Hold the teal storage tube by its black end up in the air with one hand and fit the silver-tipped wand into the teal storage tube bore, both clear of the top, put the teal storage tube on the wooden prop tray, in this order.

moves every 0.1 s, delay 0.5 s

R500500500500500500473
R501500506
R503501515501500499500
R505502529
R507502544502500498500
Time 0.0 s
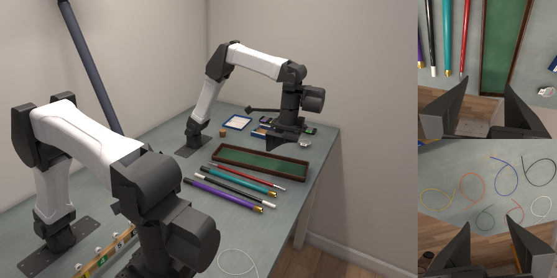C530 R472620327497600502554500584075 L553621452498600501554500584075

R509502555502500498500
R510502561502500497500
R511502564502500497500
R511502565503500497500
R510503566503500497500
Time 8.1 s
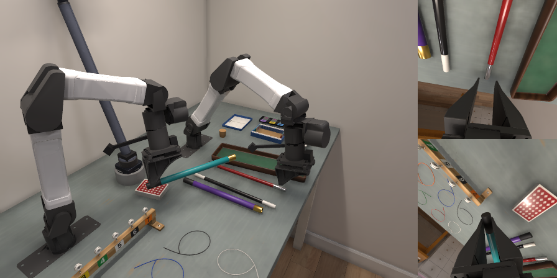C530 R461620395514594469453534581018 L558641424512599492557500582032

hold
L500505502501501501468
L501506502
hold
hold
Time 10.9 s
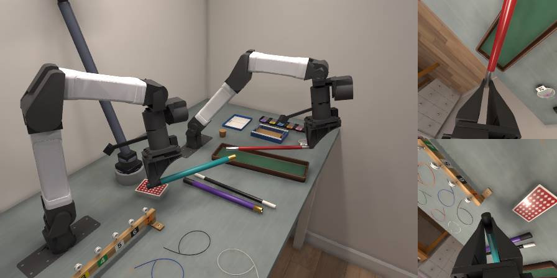C530 R460620395514594469453534581018 L586621449516597484498517599011

L503494515498490498500
L502495509499494499500
hold
L500496502
hold
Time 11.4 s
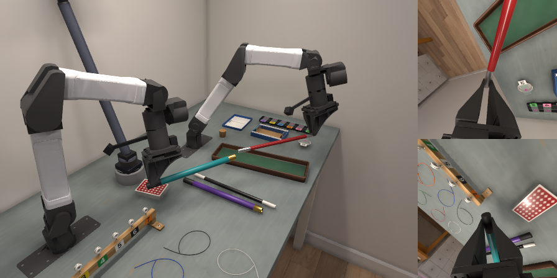C530 R460620395514594469453534581018 L591616461526595484470523593011

L499496500
L494495497500498498500
L488494494500498497500
L483494492
L483495490500499498500
L486497492
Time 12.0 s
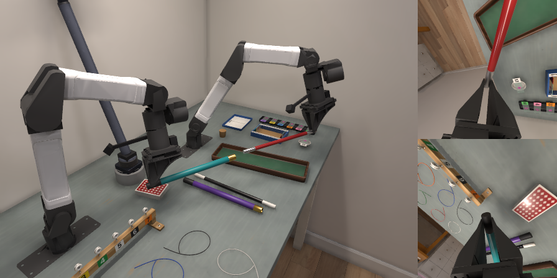C530 R460620395514594469453534581018 L591615464528595485462525589011

L489499494
hold
L496498498
hold
hold
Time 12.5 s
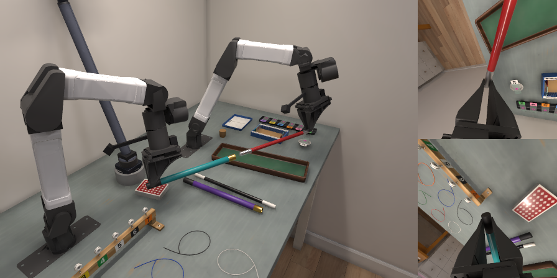C530 R460620395514594469453534581018 L586613462531594486461525589011

L497498498
L495499497
L493499496
L493499495
L492499495
L492499495
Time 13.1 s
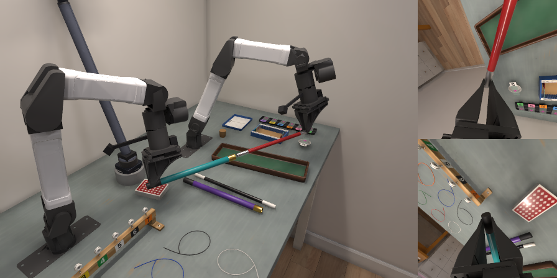C530 R460620395514594469453534581018 L584614461531594487461525589011

L493499496
hold
hold
hold
L492499495
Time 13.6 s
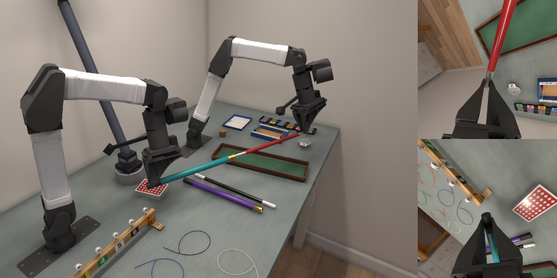C530 R460620395514594469453534581018 L582614460531594487461525589011

L483499491
L470501484
L462502479
L454503476
L451503475
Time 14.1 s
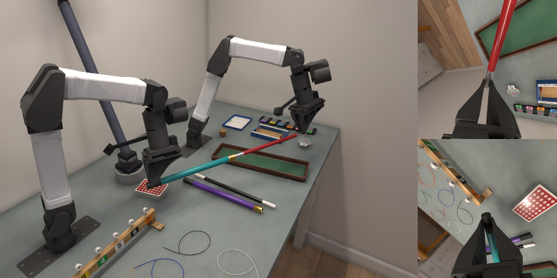C530 R460620395514594469453534581018 L580614459531594487461525589011

L449503474
L448503474
L447503473
L448502474
L450502474
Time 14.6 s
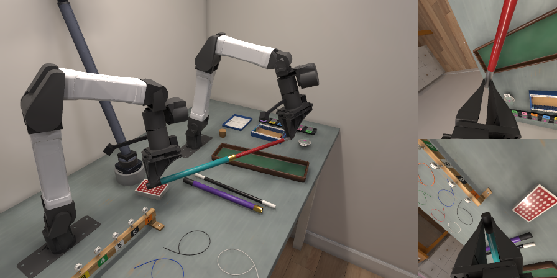C530 R460620395514594469453534581018 L566615452531594486462525589011

L453502476
L457501478
L461501480
L465500482
L470500484
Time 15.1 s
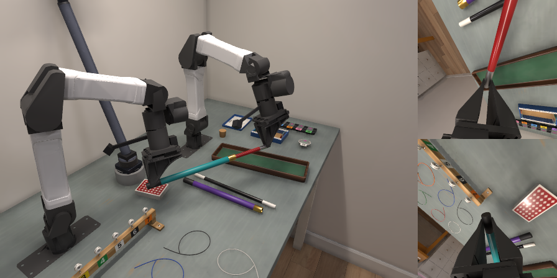C530 R460620395514594469453534581018 L544617441531594487462525589011

L475499486
L479499488
L483499490
L488499492
L491499493498500501500
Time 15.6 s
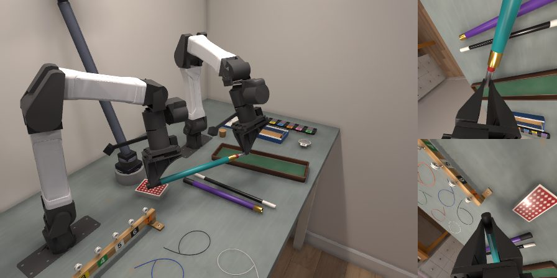C530 R461620395514594469453534581018 L527618433531594487462525589011

L493498494
hold
hold
L495498495498500501524
hold
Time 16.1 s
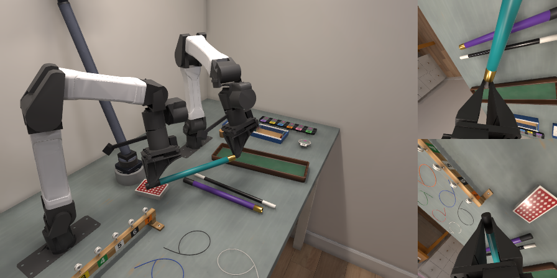C530 R460620395513594468453534581018 L521618430532594488461524589011

hold
hold
L498498497498500501500
hold
R503499501
hold
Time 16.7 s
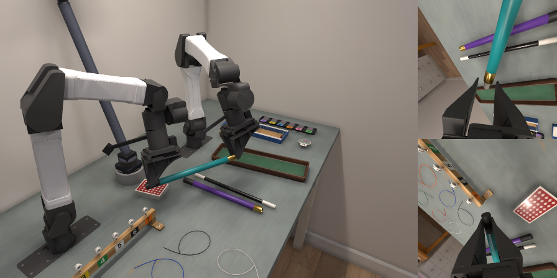C530 R460620395513594468453534581018 L520618429532594488462524589035

hold
L509496503
R504500503 L520493509
R507500507503502499500 L534490519
R510501513506504501500 L544488528499500500500
R516502524509507502500 L545491538499499501500
R522503530512510503500 L541494545500499502500
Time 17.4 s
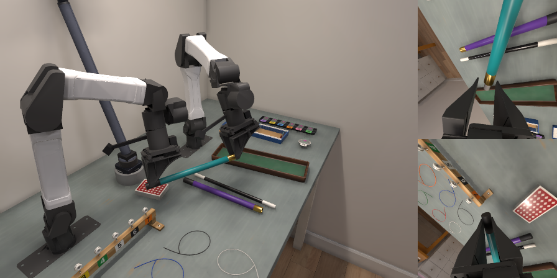C530 R460620395514594468452534581018 L519618429531594487462525589035

R526503536515513504500 L536497551500499503500
R527503537516514504500 L533498553501499503500
R528503539517514504500 L531500555
R529503540517514503500 L530501556501499503500
R530503541517514503500 L529503557501499504500
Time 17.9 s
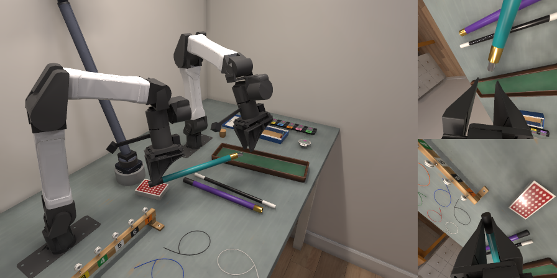C530 R462620398511596473455529584018 L532616437530594487461524589035

R530503541518514502500 L528503556501499504500
R531503542518514501500 L525503552501499503500
R531503542518514500500 L521503545501500503500
R533504544518514499500 L517502536
R534504546518514499500 L513501527500500502500
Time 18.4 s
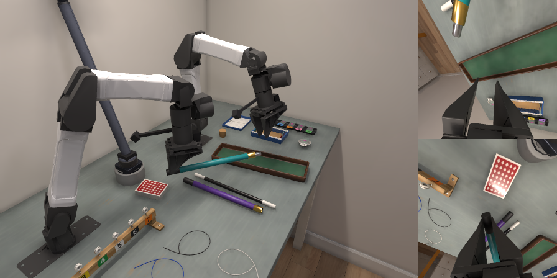C530 R472622414500600494471506596018 L547616460527596490458522588035

R535505548518514498500 L508501516
R536505549519514497500 L504500508
R538506549519514496500
R540506550519514495500
R540506551518513495500
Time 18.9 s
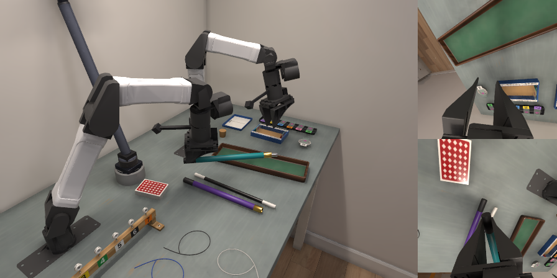C530 R484623431498598519492481598018 L558617480523597492456518588035

R538506552518513494500
R534504549517511494500
R531502543515510494500
R525500534512507494500
R520499525509506495500
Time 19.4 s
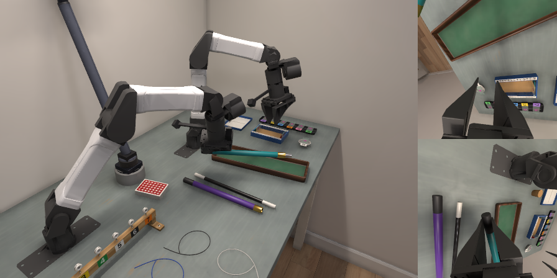C530 R498626451507590543511456589018 L559617484522597492456518588035

R513498517
hold
hold
hold
R505501506503499499500
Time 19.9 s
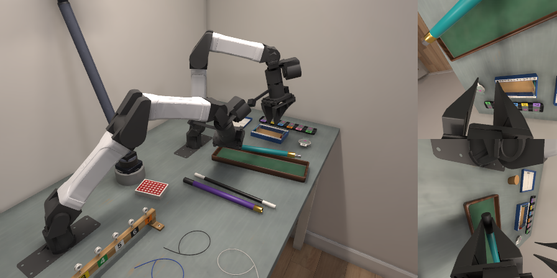C530 R511630469521578558522438575018 L559617484522597492455518588035

R505507508503499501500
R506513511503498502500
R508516509503499502500
R506518508
R504518505
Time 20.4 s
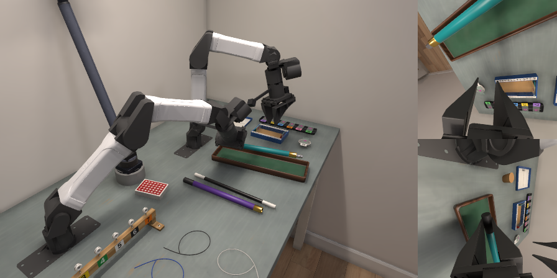C530 R514631472523576560524435572018 L559617484522597492455518588035

R505517502
R503514502
R502511502
R503510501
R502506501501499500500
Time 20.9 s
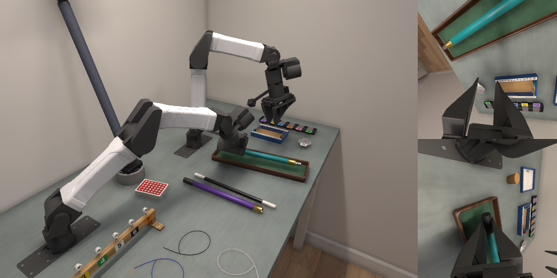C530 R515638475519576562526435571018 L559617484522597492455518588035

hold
hold
R501500503501500500511
R501499503
hold
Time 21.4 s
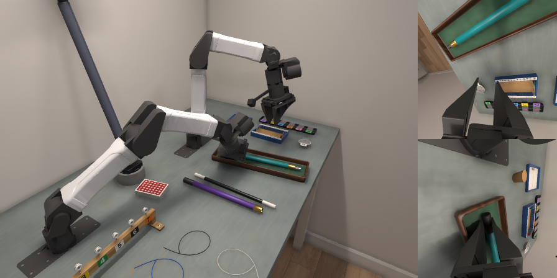C530 R516644475520575563525434571018 L559617484522597492455518588035

R501501500
hold
hold
hold
hold
R498495495
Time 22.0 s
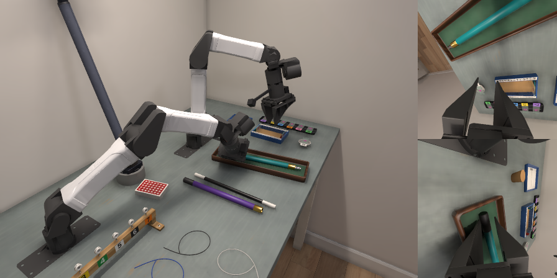C530 R516643476520575563525434571029 L559617484522597492455518588035

R496487488
R490477478
R488467468
R483462458
R479462454
R477469457
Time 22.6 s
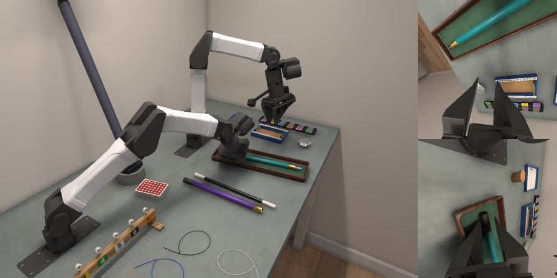C530 R516642475520575563525434570029 L559617484522597492455518588035

R479477466
R485488479
hold
R495499495
hold
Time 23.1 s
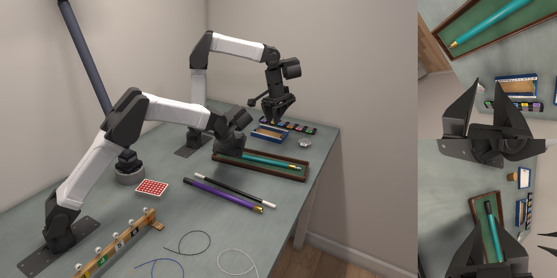C530 R511629460521574564524433570029 L559617484522597492455518588035

hold
R497497498
hold
hold
hold
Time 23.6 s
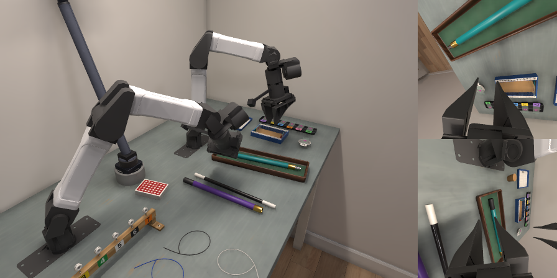C530 R507625454520575563525434570029 L559617484522597492455518588035

hold
hold
hold
hold
hold
hold
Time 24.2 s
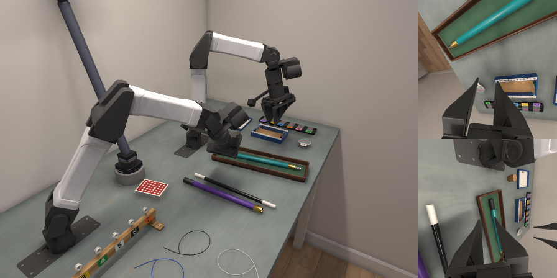C530 R506625453520575563525434570029 L559617484522597492455518588035

hold
hold
hold
hold
hold
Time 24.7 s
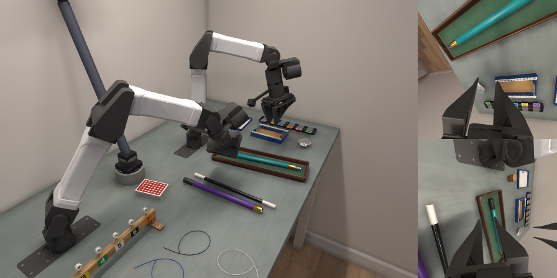C530 R506625453520575563525434570029 L559617484522597492455518588035

done
